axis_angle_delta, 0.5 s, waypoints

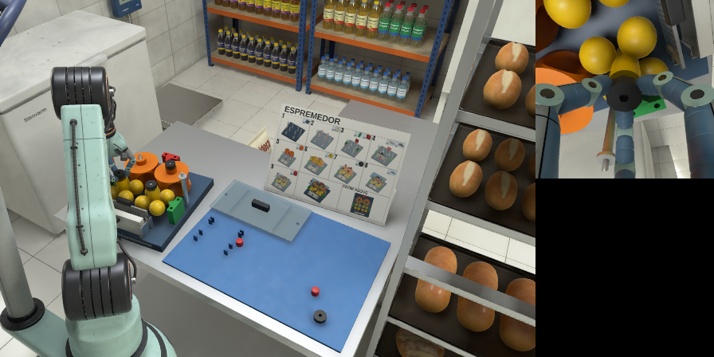R 350 370 149, 2 -2 -100, -68 73 -2, 26, tips 0 -22 146, 18 10 145, -17 10 145. Base. Camera -308 -531 1022, 65 37 -66, 50 -87 1

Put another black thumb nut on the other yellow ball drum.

position: 0.3 -0.2 -0.1; rotation: 0.00 0.00 -1.00 61.7; gripper: 1.1; thumb: 0.0 2.2 -1.2; index: -2.4 -1.9 -1.7; middle: 2.4 -1.7 -1.7
